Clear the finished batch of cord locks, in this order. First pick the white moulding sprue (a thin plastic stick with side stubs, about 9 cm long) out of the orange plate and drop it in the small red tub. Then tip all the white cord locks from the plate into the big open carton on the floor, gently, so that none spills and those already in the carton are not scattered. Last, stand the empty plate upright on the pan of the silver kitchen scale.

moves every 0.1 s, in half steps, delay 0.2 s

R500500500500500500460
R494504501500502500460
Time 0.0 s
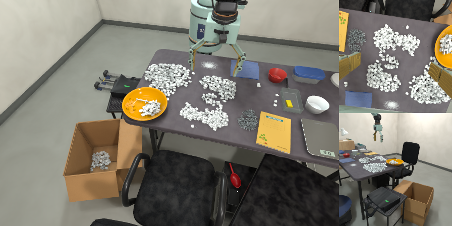C551 R545637424500600500403500526176e555471508

R486508503500508500460
R468516508500516500500
R448526513500524500460
R426538516500534500460
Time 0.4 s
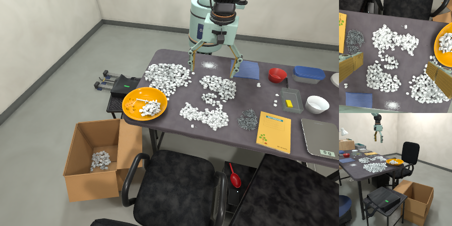C551 R543638424500600500405500530159e554471508

R409548521500544500460
R397552525500552500460
R391556526498554501460
R388556525499554503460
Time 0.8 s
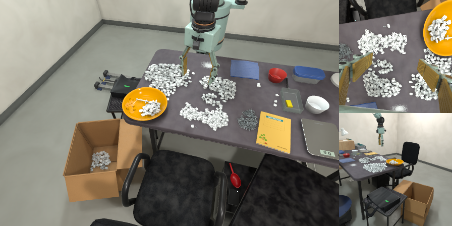C551 R522648429501600501421500561112e540476505

R388556525499554503460
R388556525499554503460
R388556525500554504460
R388558525500554504470
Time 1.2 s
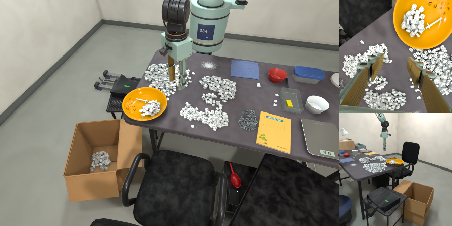C551 R501660433502600500448501585061e528482503

R388558525500554504500
R388556525498552505500
R393554525498550505500
R407548522500546504500
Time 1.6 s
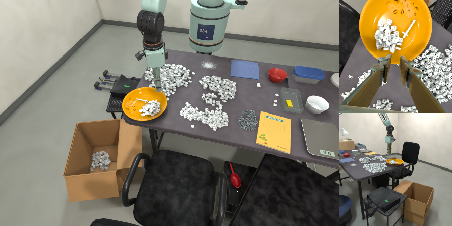C551 R473674440502600501492499600024e506495502

R423538518499538503500
R444528510498526505500
R465518508498516505500
R485508502500508504500
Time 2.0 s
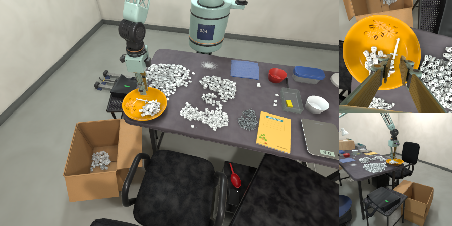C551 R455683444502600500521499598024e493504502

R494500501
R499498498499500503500
hold
hold
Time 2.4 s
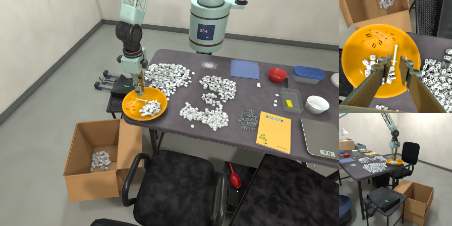C551 R453684444501600500525499597024e492505502

R500500500
R500502500
R500506500
R499514498
R499526498
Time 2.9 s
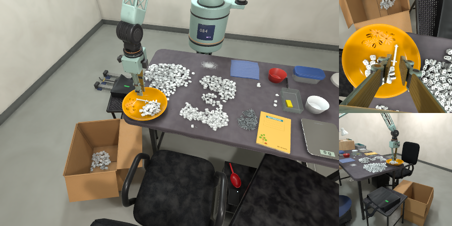C551 R453684444500600500525500597024e492505502

R497536499
R498546501
R500546500
R500540500
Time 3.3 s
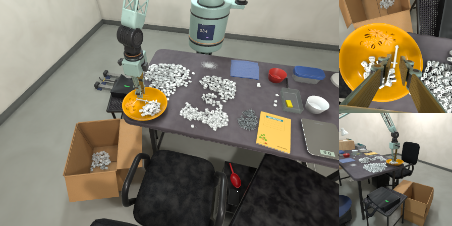C551 R453690444500600500525500597024e490510500

R500532500
R500522500
R501514502
hold
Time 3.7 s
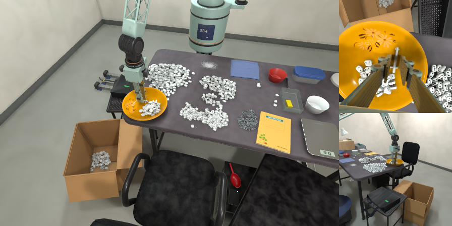C551 R453699444500600500525500597024e489516497

R500502500
hold
R500502500500500500476
hold
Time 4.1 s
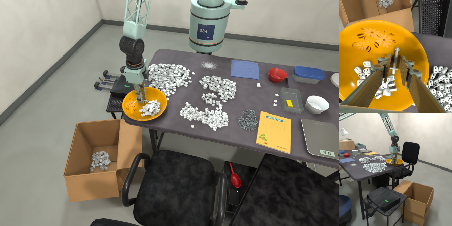C551 R453700444500600500525500597024e489516497

hold
hold
hold
hold
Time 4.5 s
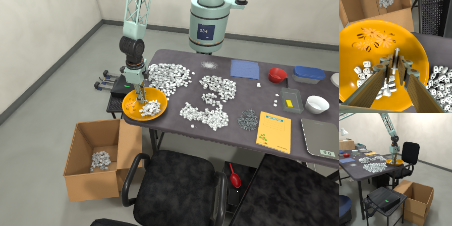C551 R453700444500600500525500597007e488516497

R500498500
R500490500
R500476500
R500456500
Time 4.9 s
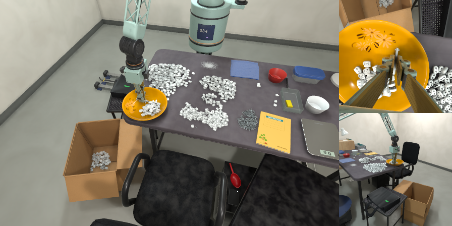C551 R453699444500600500525500597006e489515497

R500438500
R500430500
R500436500
R500456500
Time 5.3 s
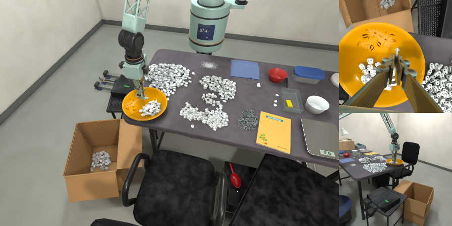C551 R453689444499600499525501597006e492506502

R500474500
R499490498
hold
hold
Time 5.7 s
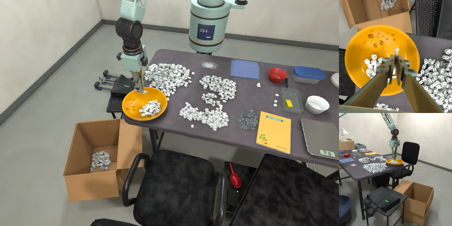C551 R453680444500600500525500597006e493502504

hold
R511498503500498500500
R523496505500494500500
R546492509500488500500
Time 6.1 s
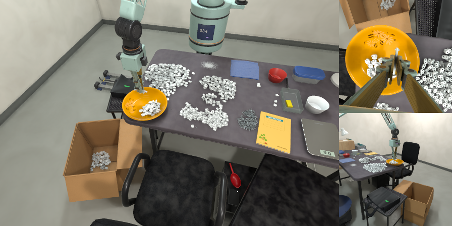C551 R453680444500600500525500597006e493502504

R567488513500482500500
R589482517502476499500
R608480522504470498500
R619480525504468498500
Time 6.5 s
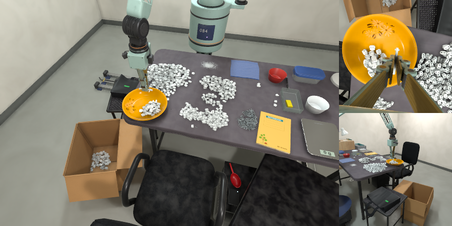C551 R465678446499600499514501599006e502495504

R625478527503466496500
R626478526504466495500
R625478524504466495500
R625478524504466495500
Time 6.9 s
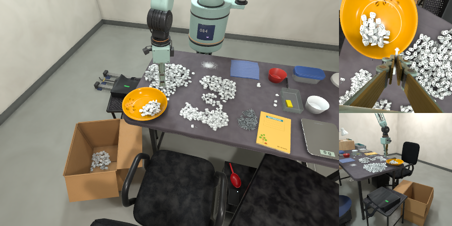C551 R488674451498600499492500600006e514487504

R625478527504466495500
R625478527504466495500
R626478526504464495500
R625478524504466495500
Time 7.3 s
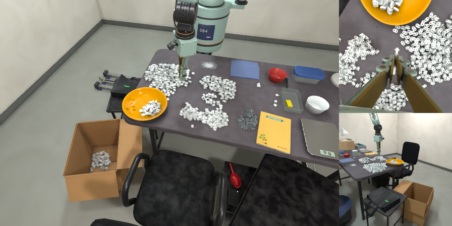C551 R519668458498600501463499593006e537476506

R624480525503466494500
R624478525502466495500
R626478526502466495500
R626478526504466495500
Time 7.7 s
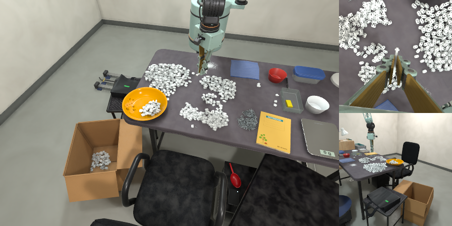C551 R546664464498600501440498580006e556469509

R625480524504466495500
R626480526504466495500
R626478526503466494500
R625478524503466494500
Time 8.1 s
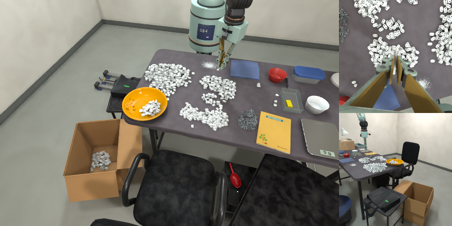C551 R574659470497600502421497562006e576465515

R625480524503464494500
R626478526504466495500
R626478526503466496500
R626478526502466495500
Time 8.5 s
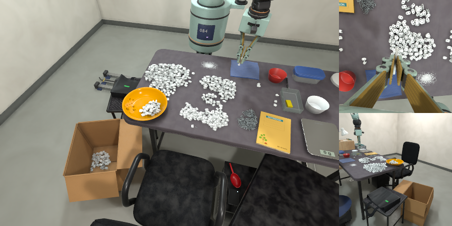C551 R598655475497600502409497542006e590462520

R626478526503466494500
R627478523503466494500
R627480523504466495500
R624480523504466495500
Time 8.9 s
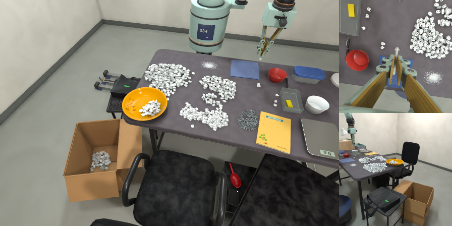C551 R629649482497600502401496514006e611459531

R618480524503468494500
R597484519503474494500
R577486515502480495500
R553492509502486495500
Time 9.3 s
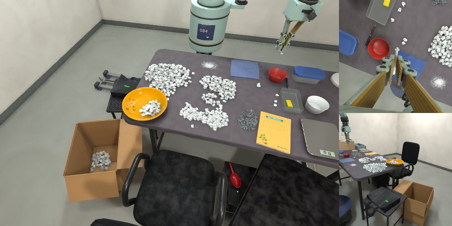C551 R655645487496600502401496489006e624460538

R532494505503492496500
R514498501503496496500
hold
hold
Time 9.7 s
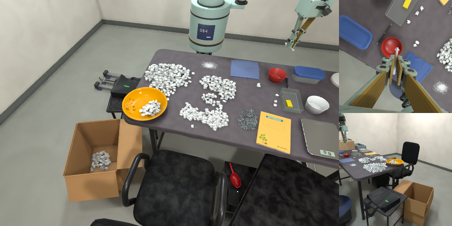C551 R665643490497600503402498479006e627460540

hold
R502506499e501506502
R502518499e501518502
R500532500e501530502
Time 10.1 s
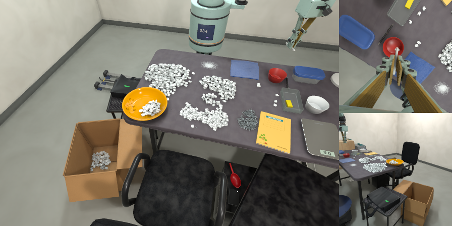C551 R665643490498600503402499479006e627461539

R500540500e501538502
R500550500e504544498
R500552500498500501500e504546495
R500546500e502542499
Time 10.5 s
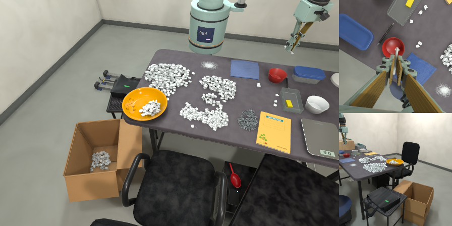C551 R665651490498600503402499479006e627469539

R500540500e498540501
R500540500e498540501
R500540500e498540501
R500540500e498540501
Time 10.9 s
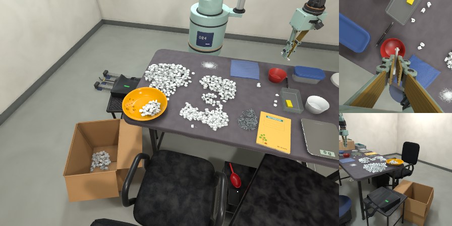C551 R665661490498600503402498479006e628479539

R500542500e499542498
R500542500e499542498
R500540500e499540498
R500538500e500538500
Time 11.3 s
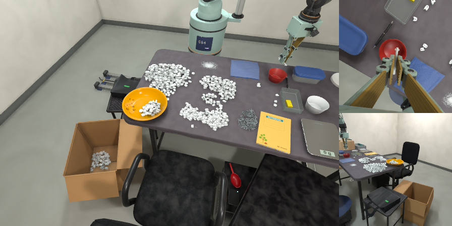C551 R665670490498600503402498479006e628488539

R500536500e498536501
R500536500e498538501
R500532500e496536505
R500522500e494530506
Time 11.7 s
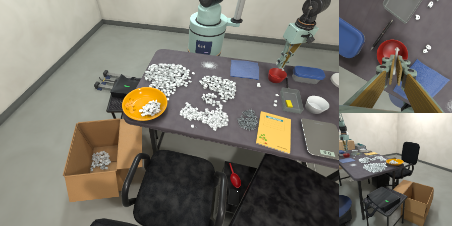C551 R665679490498600503402498479006e628496539

R500510500e496514505
hold
hold
hold
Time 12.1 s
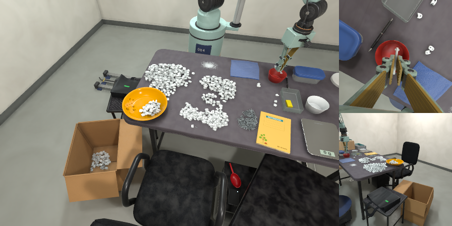C551 R665682490498600502402498479006e627500540

hold
R503504501
R506508503
R510516506
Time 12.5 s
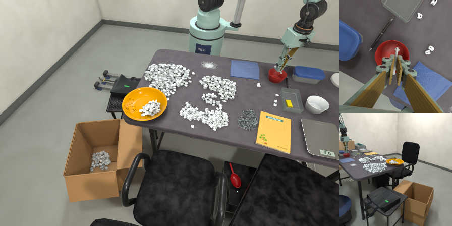C551 R665683490498600503402498479006e627500540

R512524505
R509534504
R504540503
R500538500
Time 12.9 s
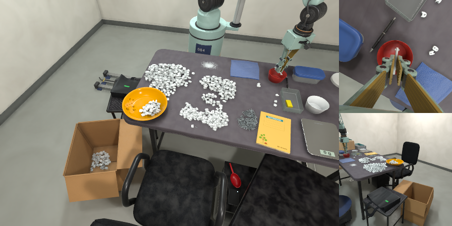C551 R667688491497600503402498479006e631503538

R500532500
R500520500
R500512500499500498518
hold
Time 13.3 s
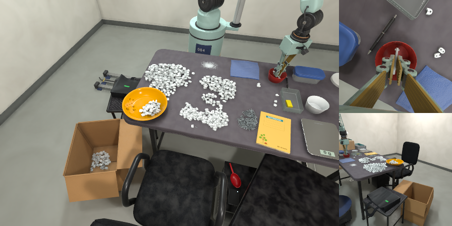C551 R667695491497600503402498479006e634507534

R500502500
hold
hold
hold
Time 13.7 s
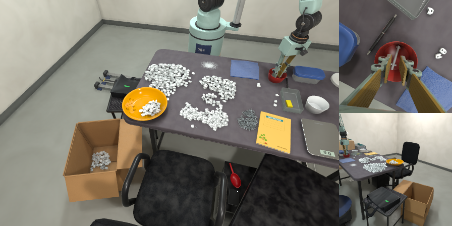C551 R667696491498600503402499479024e634507533

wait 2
R501488497
R500474496
R499450494
R497428490
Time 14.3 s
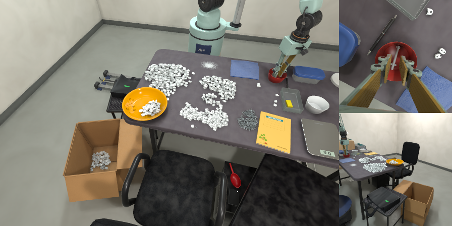C551 R667693490498600502402499479024e633506535

R483404489502502499500
R462398485501504497500
R424424483499506494500
R387462482500508491500
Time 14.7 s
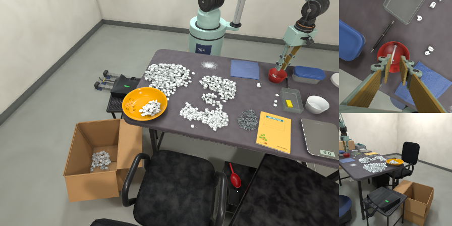C551 R665676488499600502402500480024e626498541

R372490484499510489500
R376498486499510489500
R379504487498510492500
R380504486499510494500
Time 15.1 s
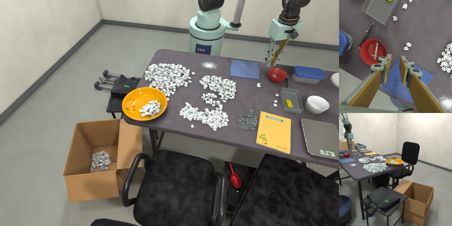C551 R638668484510600500401510487024e601488546

R384502489499510494500
R389504489499510494500
R389504490498508496500
R391504489498508496500
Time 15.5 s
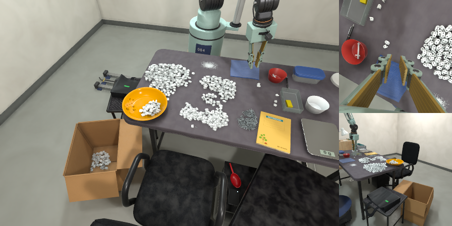C551 R613669481518598498402518494024e584486544

R391504489498510496500
R390504488499510494500
R393502488499508494500
R390504488498508496500
